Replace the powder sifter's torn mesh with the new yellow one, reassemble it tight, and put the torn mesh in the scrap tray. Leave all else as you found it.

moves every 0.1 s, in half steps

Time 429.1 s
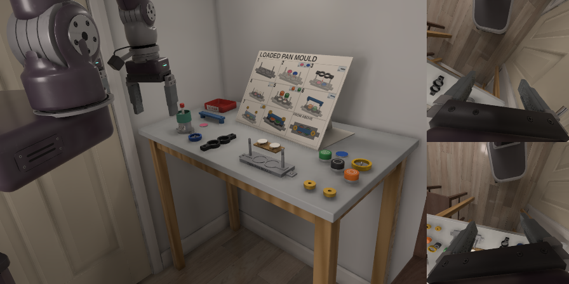C523 R458558436500600500409500541094e446440405 L399560485499600499409500541094e377445454

R499498499 L499498499
B503500498
B510502494
B519503489
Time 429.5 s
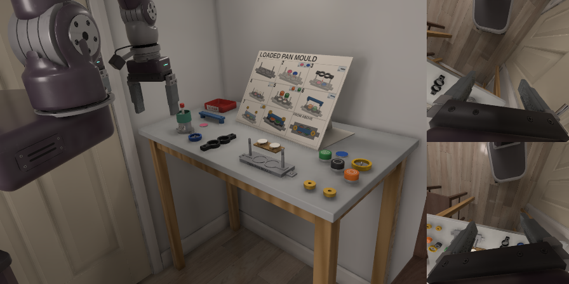C523 R459558437500600501409500542094e447440406 L401560486499600500409500542094e378445456

B528505483
B537506477
B545507472
B553508468
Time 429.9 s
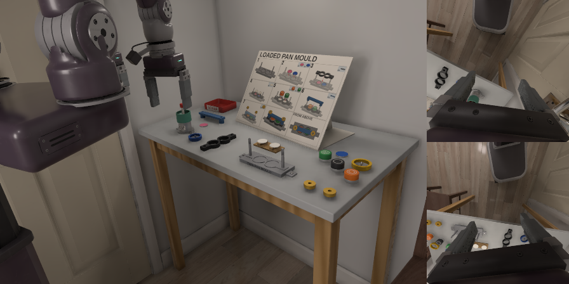C523 R467558449500600501413500549094e453440417 L413560502499600499413500549094e387445471

B557508465
B560509463
B563509461
B566509460
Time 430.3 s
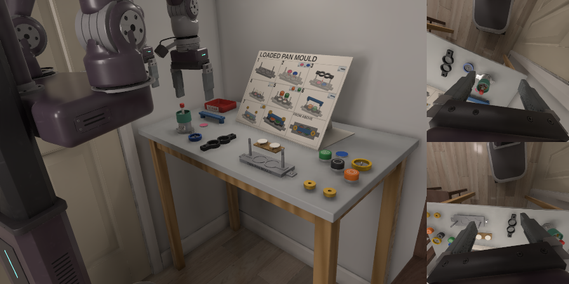C523 R483558465500600500419500559094e464440435 L435560525499600499419500559094e405445496

B565509460
B563509462
B559509464
B555508466
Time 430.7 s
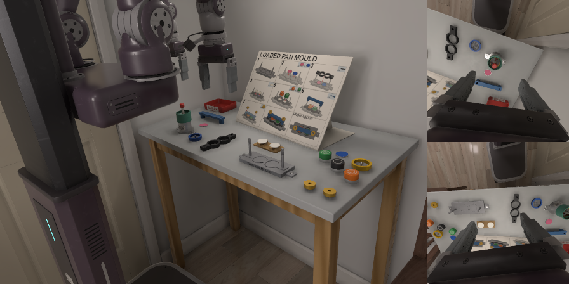C523 R500558480500600500426500568094e478440452 L460561545499600499426500567094e426445519

B549507470
B541506475
B533505479
B523504485
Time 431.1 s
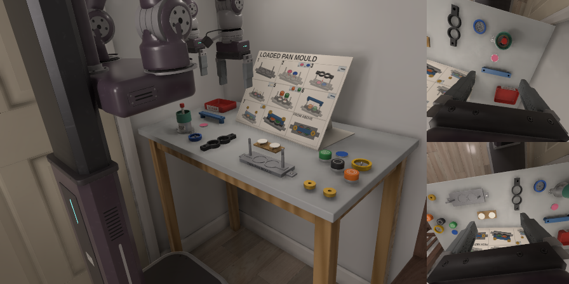C523 R511558488500600500431500572094e488440462 L475561555499600499431500572094e442445534

B514503491
B506501497
hold
hold
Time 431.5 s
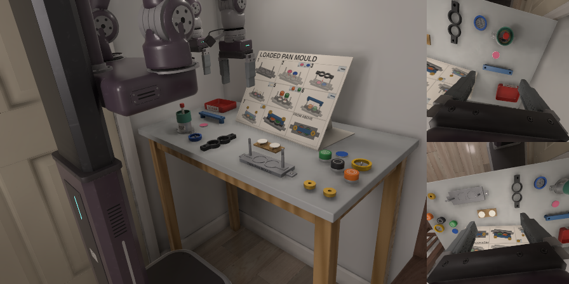C523 R513558489500600500432500573094e491440465 L478560557499600499432500573094e446445536

hold
hold
hold
hold
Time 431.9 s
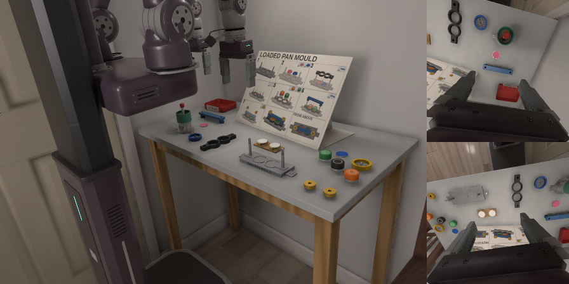C523 R513558489500600500432500573094e491440465 L478560557499600499432500573094e446445537

hold
R496498500500502500460 L497498503
R486502511500514500460 L499496528500498500500
R471508526500528500460 L500496559500496500500
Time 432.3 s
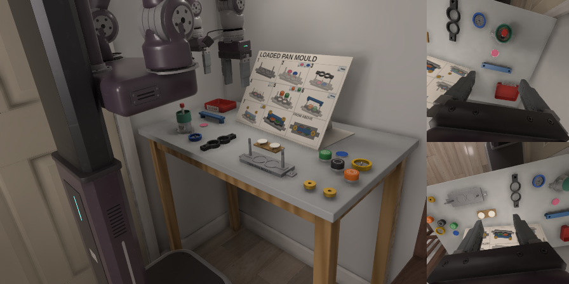C523 R511559491500600500438500578054e491440466 L478560561499600499431500573094e446445538

R451514546500546500485 L499494596501494498500
R436518561500560500500 L497492619503494499500
R425522570500566500500 L497492615503494499500
R421522570502564501500 L496494592503494499500
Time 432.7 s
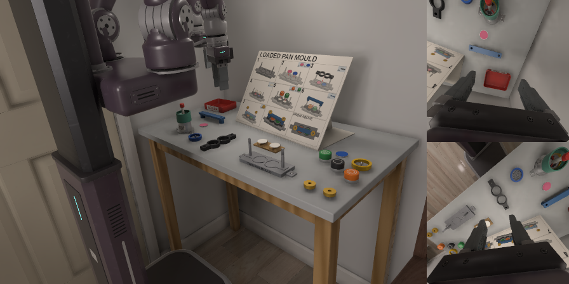C523 R498563505501600499477501597050e486444475 L479559584500600499428501569094e445450549

R421522570502566501500 L497494560503494499500
R421522570502566501500 L499494532
R421522570502566501500 L499496513502498501500
R423522571504566502500
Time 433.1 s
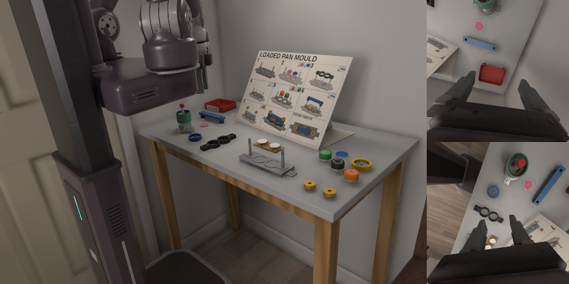C523 R481568521501600499526501597050e477449487 L479559591500600500426500568094e445453554

R424524573504566502500
R422524572502566501500
R423526569502566501500
R433530562504568502500
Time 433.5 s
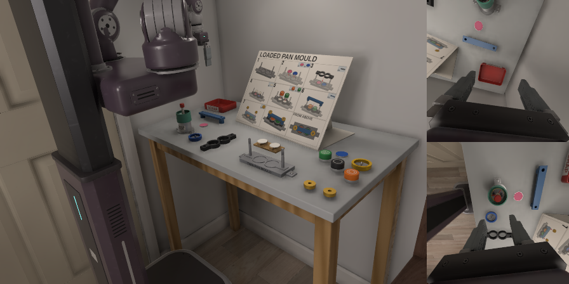C523 R466574537501600499569500573050e468458498 L479559591500600500426500568094e445453554

R449532545504568502500
R468530527502564501500
R485522513502552501500
R497514503502536501500
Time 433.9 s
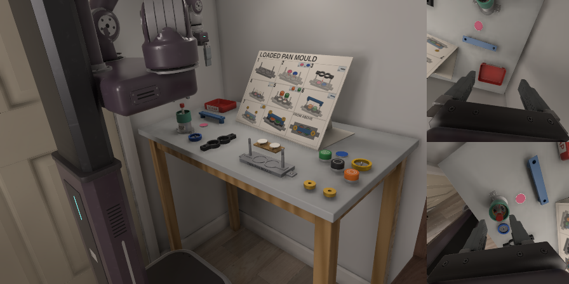C523 R460580542501600499593500537050e463465504 L479559591500600500426500568094e445453554

R498508499502520501500
R499502497
hold
hold
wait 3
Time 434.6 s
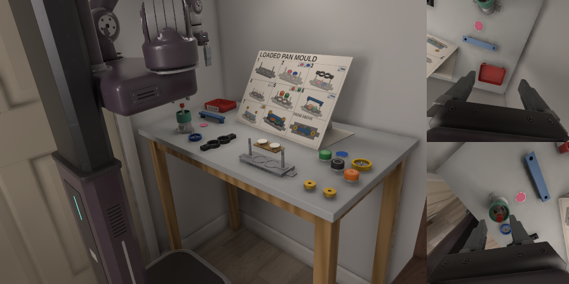C523 R460580542500600500595500532050e463466504 L479559591500600500426500568094e445453554

R500498496 L501496494
R500496496
hold
hold
hold
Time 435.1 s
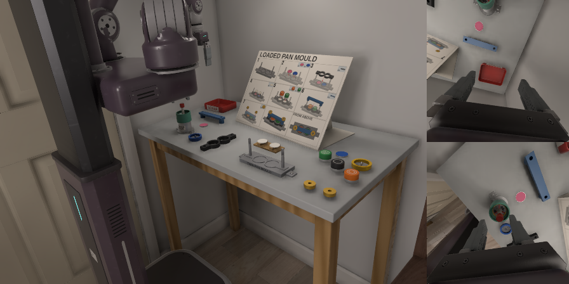C523 R460580542500600500595500532050e463466504 L479558591500600500426500568094e445452554

R504516500
R506534501
R504532500500502500500
R501520498
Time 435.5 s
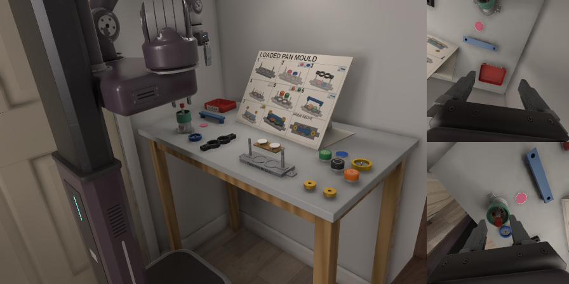C523 R461586543500600499595500531050e464470506 L479558591500600500426500568094e445452554

R501508498
R500502496502500501500
hold
R499498497500500500460
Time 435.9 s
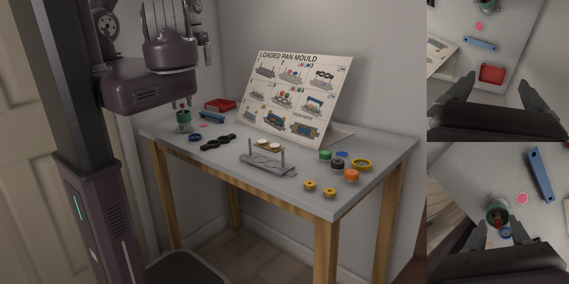C523 R461587543500600500595500531050e464471507 L479558591500600500426500568094e445452554

R501498498
hold
hold
hold
R499498497500500500493
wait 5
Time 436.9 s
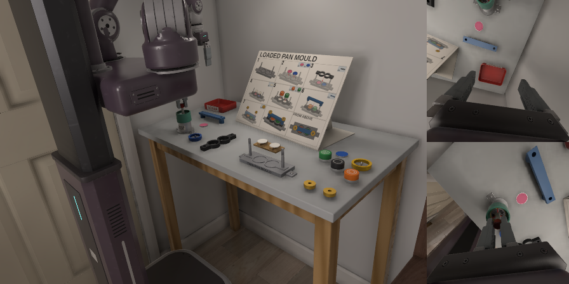C523 R461587543500600500595500531017e464471507 L479558591500600500426500568094e445452554

R501478498502504501500
R502456496502508501500
R515448487500510500500
R533454471498512499500
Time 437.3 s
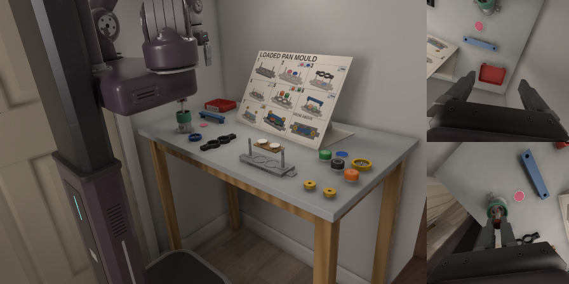C523 R462580542500600501596500526017e465465503 L479558591500600500426500568094e445452554

R561470451498518499500
R585486433500524500500
R597494425500530500500
R601498420499534497500
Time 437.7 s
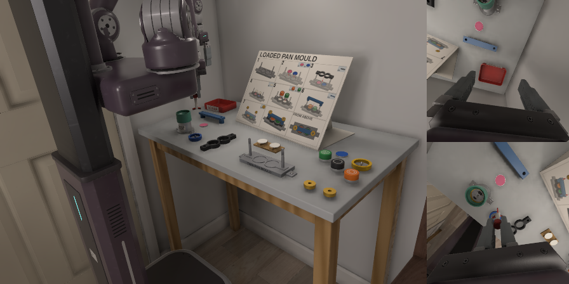C523 R478576529499600501600501509017e476457496 L479558591500600500426500568094e445453554

R599500420497532497500
R599500420499532497500
R602498419499534497500
R602498419498536499500
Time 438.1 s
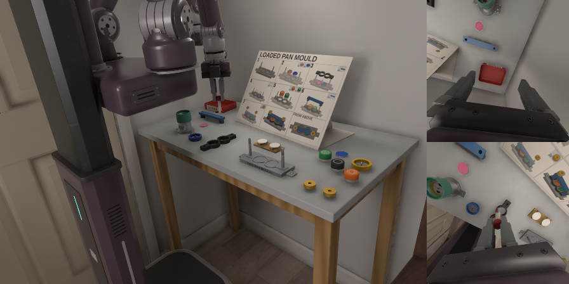C523 R500576512499600501599501484017e490454488 L479558591500600500426500568094e445452554

R601500420498536499500
R600500422499538497500
R600500422497538497500
R599500420497538497500
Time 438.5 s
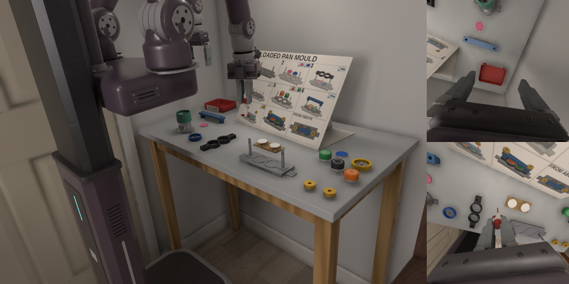C523 R521576495499600501591501458017e505454477 L479558590500600500426500568094e445452554

R601500420499538497500
R601500420498538499500
R601500420498538499500
R601500420496538498500
